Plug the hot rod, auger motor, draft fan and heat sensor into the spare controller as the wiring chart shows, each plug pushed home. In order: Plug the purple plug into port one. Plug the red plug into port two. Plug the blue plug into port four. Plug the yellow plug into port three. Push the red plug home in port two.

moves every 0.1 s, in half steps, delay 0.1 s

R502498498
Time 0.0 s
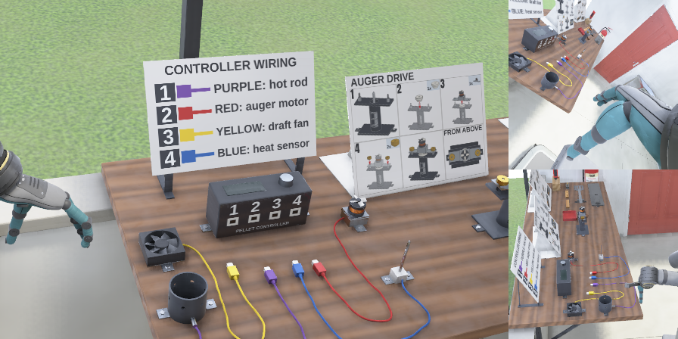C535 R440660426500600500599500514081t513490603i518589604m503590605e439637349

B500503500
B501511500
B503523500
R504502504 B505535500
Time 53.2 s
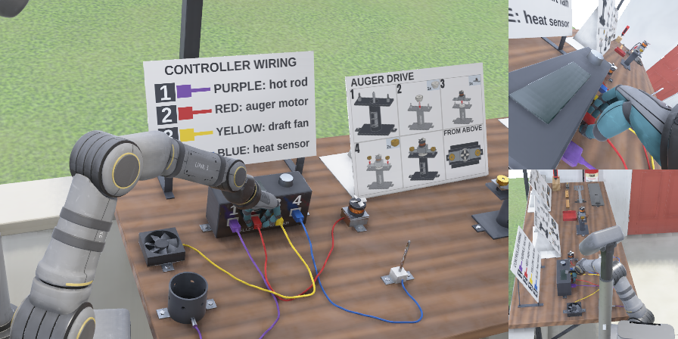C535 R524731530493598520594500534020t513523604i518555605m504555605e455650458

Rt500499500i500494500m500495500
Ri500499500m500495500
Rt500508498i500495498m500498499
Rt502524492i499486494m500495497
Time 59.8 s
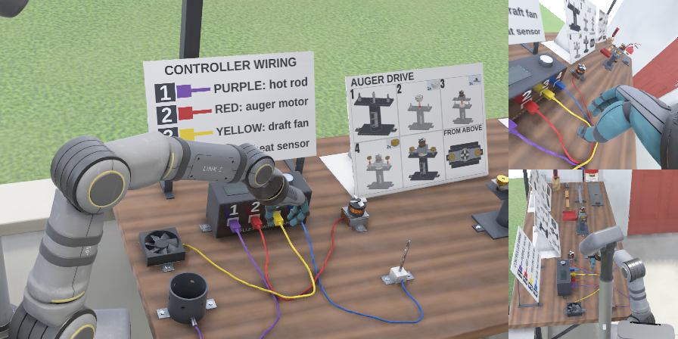C535 R533708505493598520594500534031t512517604i518561605m504561606e453640437

done
